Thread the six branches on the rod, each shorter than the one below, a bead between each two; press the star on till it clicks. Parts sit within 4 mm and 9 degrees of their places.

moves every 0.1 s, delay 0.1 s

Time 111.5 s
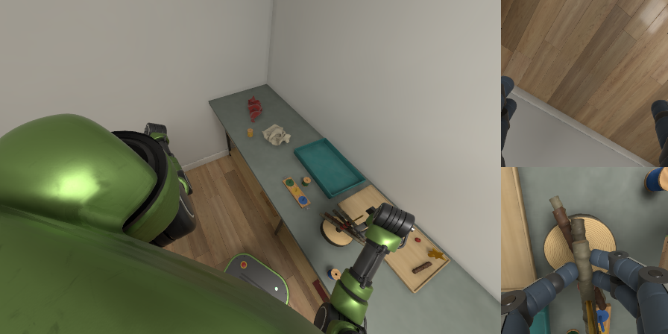C555 R608675300493600497415493447011t500485645i512513647m488513646e555655227 L376694388500600500447500415126t500575645i512426647m488426647e428635328

Rt500497500i500504500m500503500
Rt500496500i500504500m500504500
Rt500494500i500507500m500506500
hold
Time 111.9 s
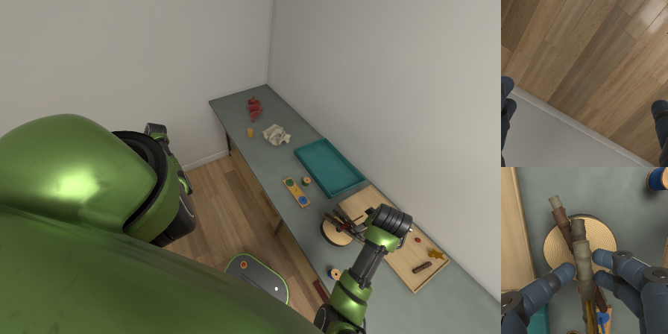C555 R608675300494600497415493447019t500481645i512517647m488518646e555655226 L376694388500600500447500415126t500575645i512426647m488426647e428635328

hold
R504491496t500499501
R509483495501502501500t500498501i500502500m500502500
R524482501503507502500m500502500
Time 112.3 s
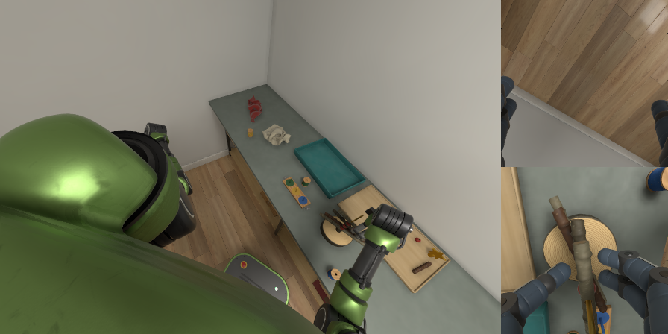C555 R610673300493600498415493448027t500477646i512522647m488521646e556655227 L376694388500600500447500415126t500575645i512426647m488426647e428635328

R539488510505513504500
R552498520507518505500
R559505526508521506500
R561510529509523505500
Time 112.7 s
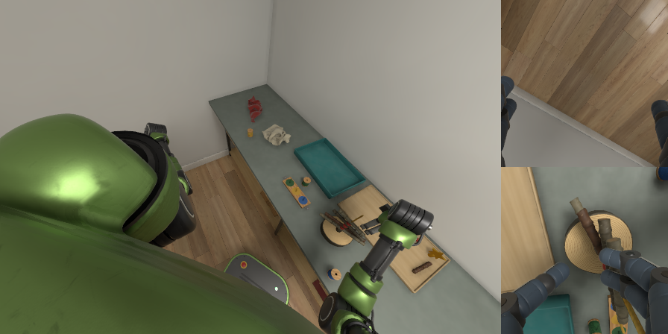C555 R622672305489599505408491461029t500477646i512523647m488522647e564653235 L376694388500600500447500415126t500575645i512426647m488426647e428635328

R562513529510524504500
R562515529511524503500
R562517529511524503500
R562519530511524502500
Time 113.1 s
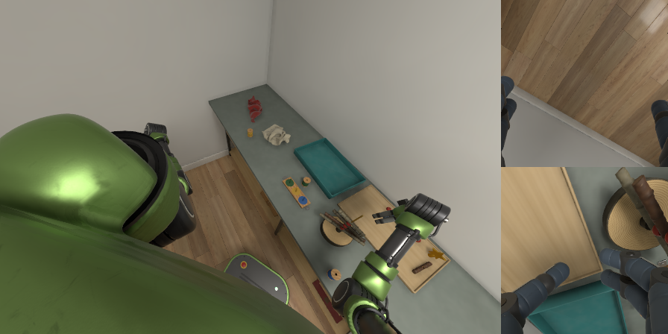C555 R641676315486597518402489484029t500477646i512523647m488522647e574649243 L375694388500600500447500415126t500575645i512426647m488426647e428635328

R562521530511524502500
R561526530512524501500
R559530530512524500500
R557537528511523499500
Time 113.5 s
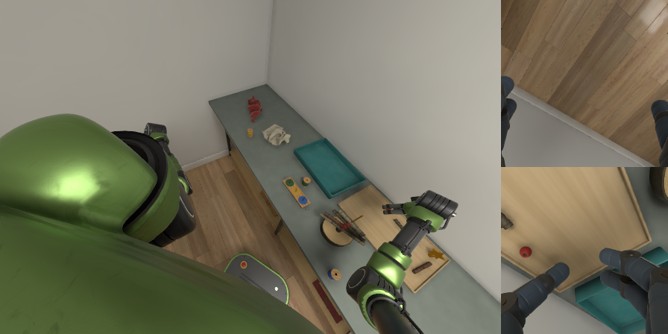C555 R662685326492594534401487511029t500477646i512523647m488522647e585643250 L375694388500600500447500415126t500575645i512426647m488426647e427635328

R554541527510522499500
R548544524509519499500
R541543521508517498500
R530536515506513498500
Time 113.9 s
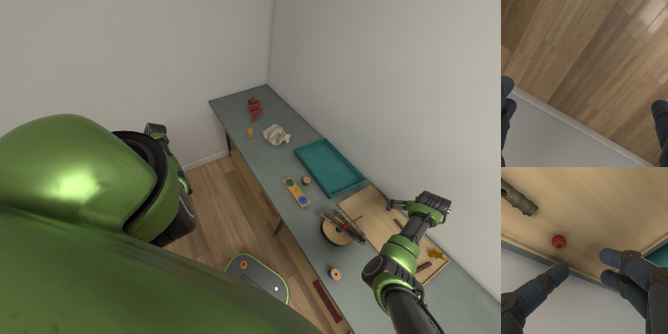C555 R677698334500590543405486529029t500477646i512523647m488522647e595635258 L375694388500600500447500415126t500575645i512426647m488426647e427635328

R520527510504509498500
R510516505503505499500
hold
hold
